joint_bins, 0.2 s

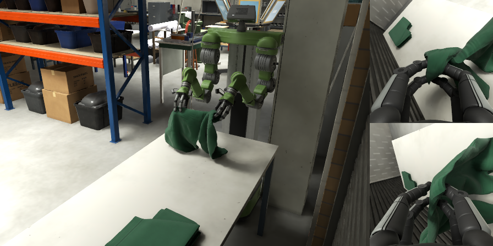R joints -3 -13 53 100 146 117 -38, 579 -151 1041, 70 12 -71, -71 -2 -70, 0, tips 19 -4 148, 18 11 148, -18 8 148, -18 -8 148. L joints -8 -19 70 85 40 -112 89, 585 107 1055, 68 -16 -72, -58 -71 -39, 1, tips 18 10 144, 18 -7 144, -18 -9 144, -18 6 142. Torso joints 693. Base. Camera 2004 731 1702, -79 -46 -41, -51 86 1

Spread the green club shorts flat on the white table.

126 143 118 114 126 122 131 0 128 128 128 128 128 128 128 128 128 128 128 128 129 139 126 108 123 138 122 0 128 128 128 128 128 128 128 128 128 128 128 128 128 128 128 128
